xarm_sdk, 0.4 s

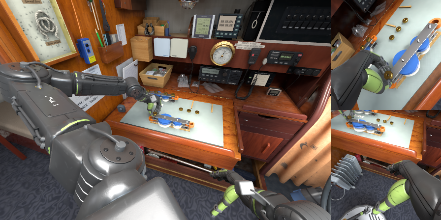R 281 141 64, -42 30 -86, 73 67 -12, 96, tips 15 -12 123, 21 106 124, 4 106 125, -13 107 122, -28 104 102. L 292 579 72, 0 0 -100, -94 -35 0, 17, tips 14 -31 124, 24 -64 125, 6 -62 124, -9 -40 58, -21 -40 53. Base. Head 59 38. Camera 63 78 528, 40 67 -62, 86 -51 0
right.set_servo_cartesian([281.1, 141.2, 63.6, -172.0, -30.0, 128.5])
right.set_gripper_position(850)
right.move_thumb(15.0, -12.0, 123.1)
right.move_index(21.1, 105.7, 124.2)
right.move_middle(4.0, 106.3, 125.3)
right.move_ring(-12.5, 106.7, 121.6)
right.move_little(-28.1, 104.4, 102.2)
left.set_servo_cartesian([291.6, 579.2, 71.6, 179.9, 0.1, -69.3])
left.set_gripper_position(149)
left.move_thumb(13.9, -31.4, 123.7)
left.move_index(24.0, -64.1, 125.1)
left.move_middle(5.7, -62.5, 124.5)
left.move_ring(-9.5, -39.7, 58.4)
left.move_little(-21.1, -39.9, 53.0)
base.move(0.0, 0.0, 0.0)
head.move(59.4, 38.5)

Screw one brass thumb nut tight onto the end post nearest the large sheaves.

right.set_servo_cartesian([281.2, 141.0, 63.6, -171.9, -30.1, 128.4])
left.set_servo_cartesian([292.6, 579.3, 71.5, 179.9, 0.0, -94.0])
left.set_gripper_position(19)
left.move_thumb(14.9, -40.4, 121.7)
left.move_index(23.0, -58.0, 124.1)
left.move_middle(5.8, -59.5, 123.5)
left.move_ring(-10.5, -41.5, 56.7)
left.move_little(-21.1, -40.9, 51.8)
base.move(0.1, -0.1, 0.0)
